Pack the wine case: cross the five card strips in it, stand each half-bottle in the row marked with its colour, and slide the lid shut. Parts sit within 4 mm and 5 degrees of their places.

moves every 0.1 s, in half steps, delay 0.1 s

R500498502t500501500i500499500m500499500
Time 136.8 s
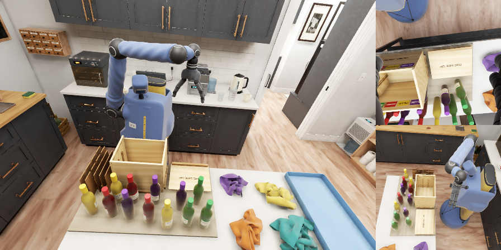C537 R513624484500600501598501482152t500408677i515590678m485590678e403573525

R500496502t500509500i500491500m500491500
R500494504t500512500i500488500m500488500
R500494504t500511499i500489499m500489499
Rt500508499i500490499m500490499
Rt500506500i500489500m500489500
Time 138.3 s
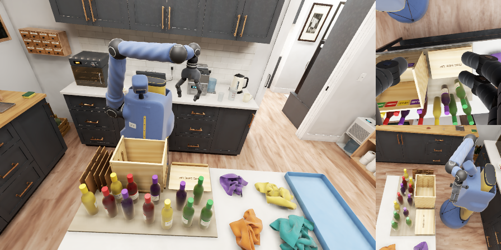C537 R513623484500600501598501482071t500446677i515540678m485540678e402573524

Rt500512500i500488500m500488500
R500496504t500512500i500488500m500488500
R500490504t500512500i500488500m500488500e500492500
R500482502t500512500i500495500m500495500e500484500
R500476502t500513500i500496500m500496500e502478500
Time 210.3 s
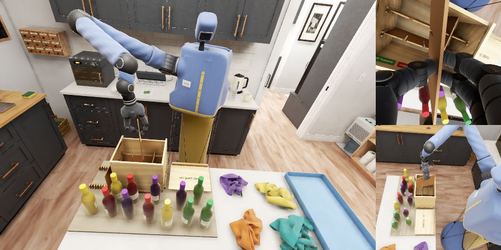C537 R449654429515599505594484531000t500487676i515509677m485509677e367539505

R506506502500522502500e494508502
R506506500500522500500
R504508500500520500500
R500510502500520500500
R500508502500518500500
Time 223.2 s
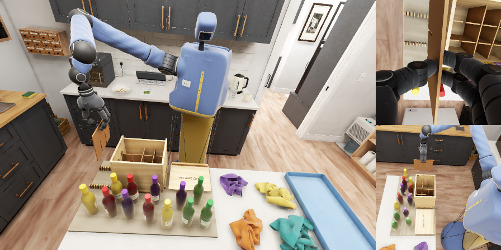C537 R404643422511599501599489509000t500487676i515510677m485509677e358539523

R600502526500470500500
R594502525500472500500
R575500522500478498500
R553500516502486498500
R529498508502492498500
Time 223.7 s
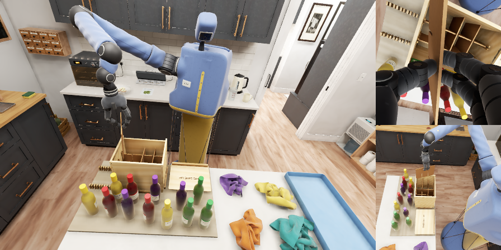C537 R428643428510599504594490533000t500488676i515510677m485510677e363536517

hold
R502498502
hold
hold
hold
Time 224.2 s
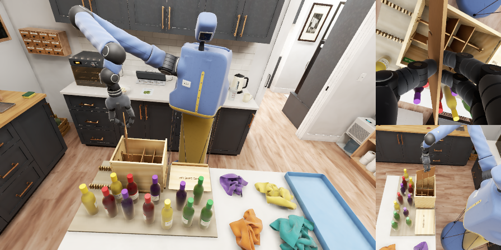C537 R431643429510599505593489536000t500488676i515510677m485510677e364535516

R508518501500502494500e488518501
R510540501501506490500e476538502
R506548500501510492500e476542500
R502542500500514496500e480536500
R502530500500518498500e484528503
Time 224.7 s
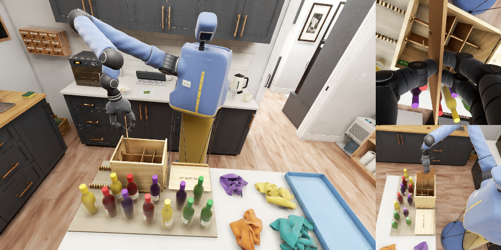C537 R432651429515599505593484532000t500488676i515510677m485510677e361541515

R504516502498520500500
R506508502498520500500
R504506502498520500500
R504508502500520500500t500512495m500494498
R502508502500522500500
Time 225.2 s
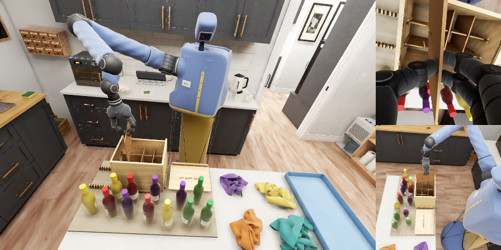C537 R432656429517599502597483515000t500488676i515510677m485510677e358546516

R502510500500520500500
R504512502500516500500
R504522502
R504532500e494516494
R504536500
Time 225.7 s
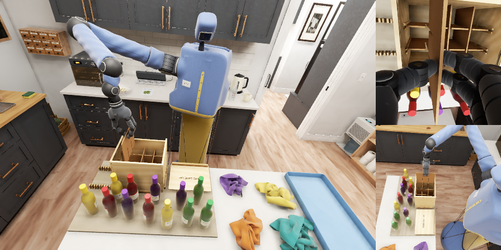C537 R432661429517599499599483500000t500488676i515510677m485510678e356549516

R504530502
R502518504
hold
hold
hold
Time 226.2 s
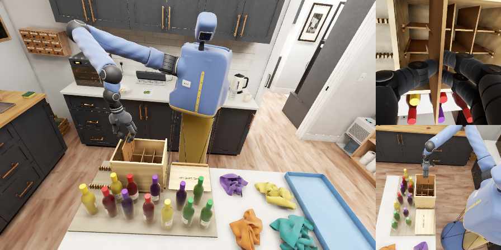C537 R432667429517599499599483500000t500488676i515510677m485510678e356552515

R504498500498502500500
R502502498
R500514500
R502526502500500502500
R504542502
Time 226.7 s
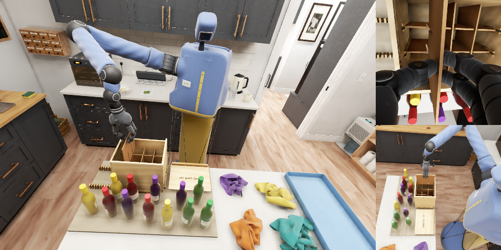C537 R432669428517599498599483499000t500488676i515510677m485510678e355553515

R506554500500500504500e502522478
R504568500500502506500e504526472
R506578500499502508500e505534466
R504584500499500510500e507540460
R504582502499500512500e511538457
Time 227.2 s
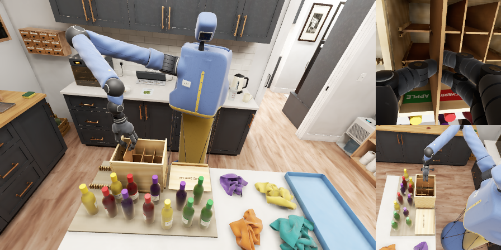C537 R432686429513599499599487499000t500488676i515510677m485510678e356560507

R506578502499500516500e520532447
R508572501498500520500e531526438
R506562500499500518500i500494498m500492497e528524446
R504548502499500512500
R504536502497500508500e502540480
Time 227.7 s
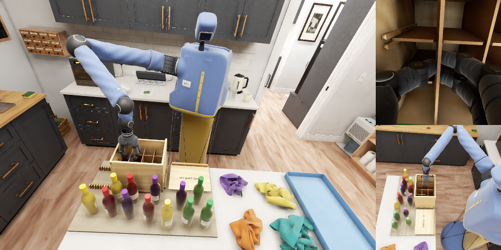C537 R432707429498600499600502499000t500488676i515510677m485510678e363567492

R502530502e488554495
R502514502e490538501
R502504502500500500500e494520502
hold
hold
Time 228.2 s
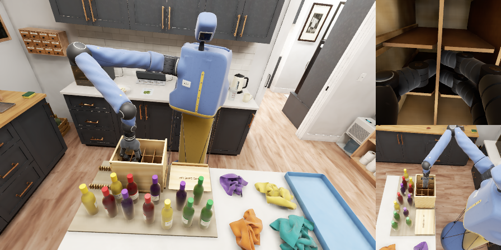C537 R432713429495600498600505499000t500489676i515510677m485510678e363575490

R502498500
hold
hold
hold
R502498502
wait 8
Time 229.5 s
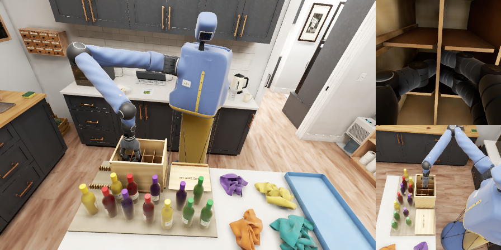C537 R432712429495600498600505499000t500488676i515510677m485511678e362575490

Rt500506497i500496499m500495498
Rt500501500i500499500m500499500
Rt500499500i500501500m500501500
Rt500498500i500503500m500503500
Rt500497500i500504500m500504500
hold
Rt500498500m500503500
Rt500498500i500502500
R504486500t500498500
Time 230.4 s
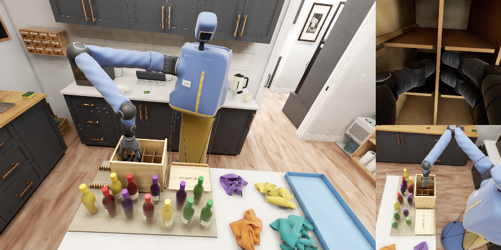C537 R432713429495600498600505499008t500484676i515515678m485515678e362575490

R504466500m500501500
R504442502
R504418502i500501500e498456522
R504402500t500492500i500508500m500508500e500448524
R504398500502500498500t500489500i500511500m500511500e500446528
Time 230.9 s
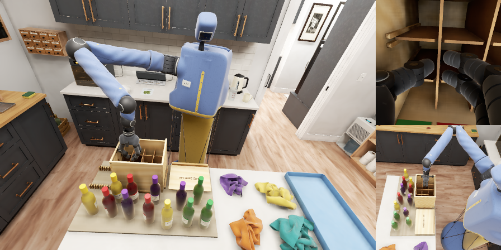C537 R432701429495600498600505499011t500482676i515516678m485516678e362568493

R502402498504500496500m500509500e498452530
R501416492504500494500e498464526
R498436480504500494500e501476514
R493460461504500496500e506488496
R488484441502500498500e516498477
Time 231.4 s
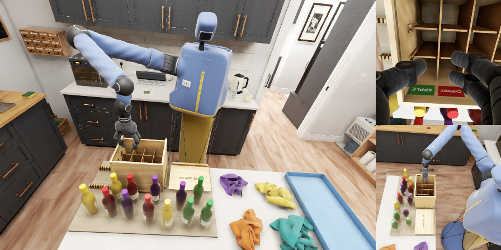C537 R432678427499600500600501499033t500472676i515527678m485527678e362556500

R484502421e523508462
R483510408e528514452
R481512406e530518448
R481512410e532516450
R480512414498498502500e534516450
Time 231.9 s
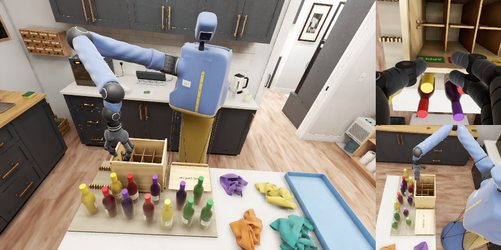C537 R427679405501600502600499499033t500472676i515527678m485527678e369557489

R483508427e531514456
R488506445
R495502465
R499500486
hold
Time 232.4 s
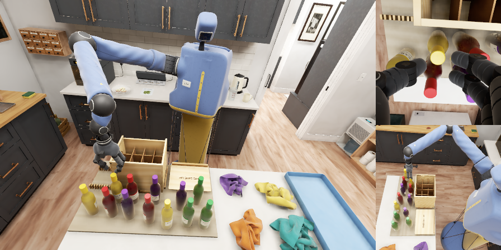C537 R422682387500600502600500500033t500472676i515527678m485527678e376559479

hold
hold
R504518502
R506540502498500500500
R504554500
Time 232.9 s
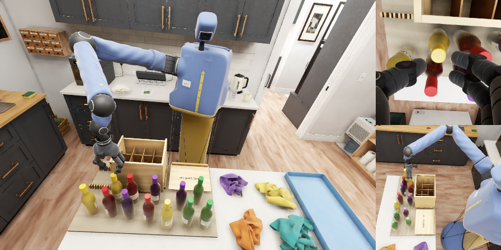C537 R422683387500600501600500500033t500472676i515527678m485527678e376560479

R502554500t500503500i500497500m500496500
R504548502t500504500i500496500m500495500e499528490
R504534502t500504500m500495500
R504514504t500504500i500496500m500495500
Rt500499500i500496500m500495500
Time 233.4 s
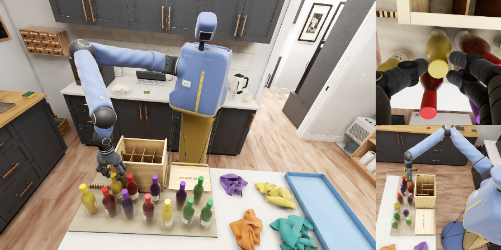C537 R422697387500600501600500500026t500475676i515524678m485523678e376568476

R504498502i500496500m500495500
Ri500496500m500495500
Ri500496500m500495500
Ri500496500m500501500
Ri500496500
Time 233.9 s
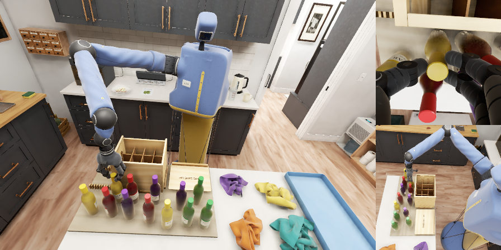C537 R422698387500600500600500500022t500473676i515517678m485517678e375568476

Rt500505499i500497499m500494498
Rt500517494i500489495m500485494
Rt500523491i500484493m500481493
R502492500
R502470500
R504442502t500522491i500483493m500482493
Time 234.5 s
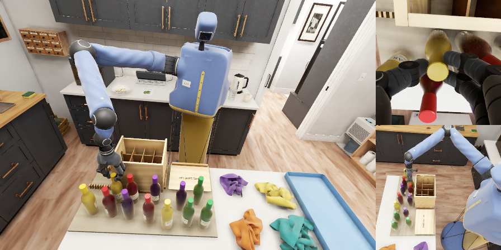C537 R422698387500600501600500500017t500476676i515516677m485515678e375568476

R504412502500498500500t500525489i500481492m500479491
R504390502t500528487i500479490m500477489e507446517
R504382502t500529486i500478490m500476489e511442515
R504384500e513444515
R504390500e519444511
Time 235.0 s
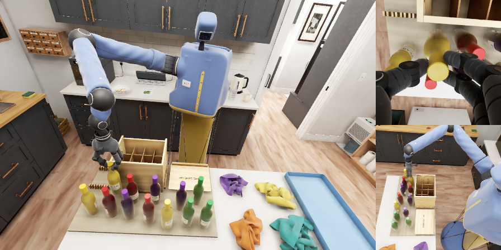C537 R422673387500600500600500501016t500476676i515516677m485514678e376557481

R504392498e531422514
R504390500e535420515
R504386502e531430516
R506392504e539426517
R510396507e541428517
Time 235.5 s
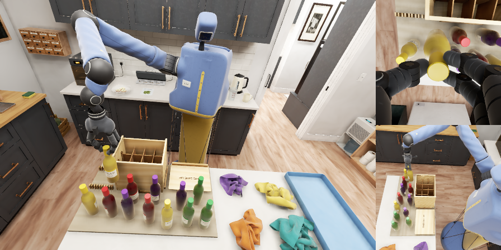C537 R422646387500600500600500501016t500477675i515516677m485514678e382537487

R517410513e531446516
R525428520e517466513
R536444529e515468515
R545456538502500498500e522456524
R560470551e514462525
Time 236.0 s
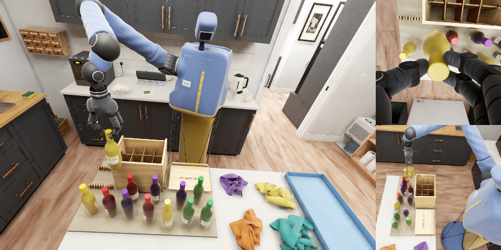C537 R428627392500600500600500501016t500477675i515516677m485515678e388522494

R572480562500500498500e500480522
R579490568e491492519
R579494568e491498513
R572496562502500498500e493500508
R562502551e494504504
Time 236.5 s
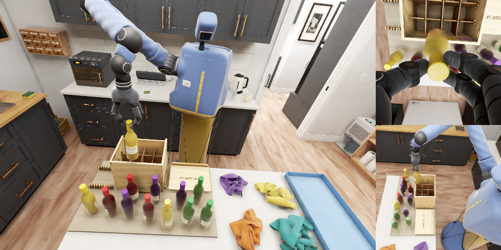C537 R447624408501600500600499501016t500477675i515516677m485515678e389515501

R549512536e492510497
R536524525500500498500e491518489
R525542512e489526481
R516554503e490532475
R508570495e491542465
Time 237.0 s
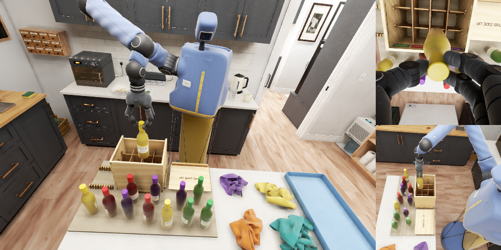C537 R457632415502600500600498501016t500477675i515516677m485515678e388518499

R505576488500500498500e489548463
R505564492e482554467
R504540496
R502516500
hold
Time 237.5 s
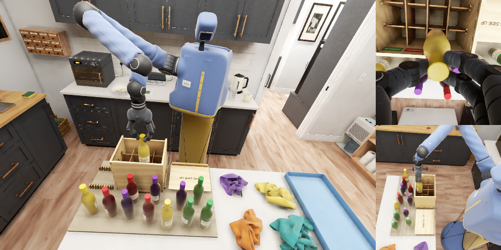C537 R457650413503600501600497501016t500477675i515516677m485515678e385529491

Rt500528487
hold
R504494498
R504498496
R504502496
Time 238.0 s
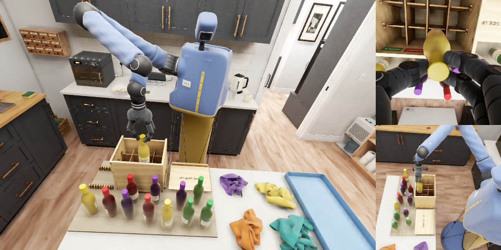C537 R457650413503600501600497501016t500477675i515516677m485515678e385530491

R504504496498500498500
R504504498
R502504500
R504504502
R504504502
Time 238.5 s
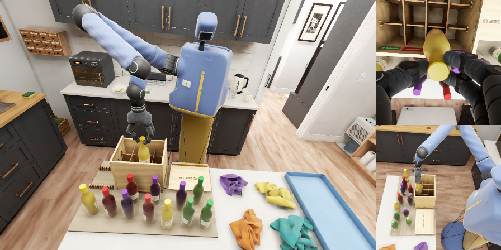C537 R457653411504600500600496501016t500477675i515516677m485515678e384532490

R504504502
R504504502
R502500502
hold
hold
